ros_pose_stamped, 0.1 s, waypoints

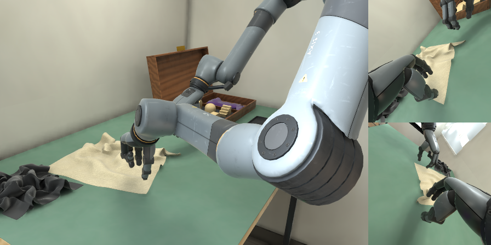R 519 -62 856, 3 6 -100, 33 94 6, 44, tips 17 16 123, 26 77 125, 6 77 124, -13 40 67. L 503 179 833, 10 -7 -99, -87 47 -12, 44, tips 17 -17 123, 26 -77 125, 6 -77 124, -13 -40 66. Base. Camera 42 745 1224, 48 -81 -34, -85 -52 4
right_pose: {position: {x: 0.5189, y: -0.0620, z: 0.8559}, orientation: {x: 0.168, y: 0.985, z: 0.029, w: 0.008}}
right_gripper: {position: 0.0441}
right_thumb: {thumb_x: 0.0168, thumb_y: 0.0165, thumb_z: 0.1234}
right_index: {index_x: 0.0263, index_y: 0.0769, index_z: 0.1246}
right_middle: {middle_x: 0.0056, middle_y: 0.0772, middle_z: 0.1245}
right_ring: {ring_x: -0.0131, ring_y: 0.0402, ring_z: 0.0667}
left_pose: {position: {x: 0.5028, y: 0.1789, z: 0.8331}, orientation: {x: -0.511, y: 0.858, z: -0.053, w: 0.025}}
left_gripper: {position: 0.0436}
left_thumb: {thumb_x: 0.0170, thumb_y: -0.0168, thumb_z: 0.1233}
left_index: {index_x: 0.0263, index_y: -0.0769, index_z: 0.1249}
left_middle: {middle_x: 0.0056, middle_y: -0.0768, middle_z: 0.1245}
left_ring: {ring_x: -0.0131, ring_y: -0.0402, ring_z: 0.0664}
base: {forward: 0.0000, left: 0.0000, turn_left: 0.000}

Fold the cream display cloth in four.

right_pose: {position: {x: 0.5259, y: -0.0624, z: 0.8610}, orientation: {x: 0.151, y: 0.988, z: 0.017, w: 0.002}}
right_gripper: {position: 0.0449}
right_thumb: {thumb_x: 0.0163, thumb_y: 0.0162, thumb_z: 0.1231}
right_index: {index_x: 0.0266, index_y: 0.0769, index_z: 0.1245}
right_middle: {middle_x: 0.0056, middle_y: 0.0766, middle_z: 0.1244}
right_ring: {ring_x: -0.0131, ring_y: 0.0402, ring_z: 0.0668}
left_pose: {position: {x: 0.5042, y: 0.1786, z: 0.8346}, orientation: {x: -0.510, y: 0.859, z: -0.040, w: 0.019}}
left_gripper: {position: 0.0437}
left_thumb: {thumb_x: 0.0171, thumb_y: -0.0165, thumb_z: 0.1233}
left_index: {index_x: 0.0266, index_y: -0.0770, index_z: 0.1249}
left_middle: {middle_x: 0.0056, middle_y: -0.0768, middle_z: 0.1244}
left_ring: {ring_x: -0.0131, ring_y: -0.0402, ring_z: 0.0665}
base: {forward: 0.0001, left: 0.0000, turn_left: 0.001}
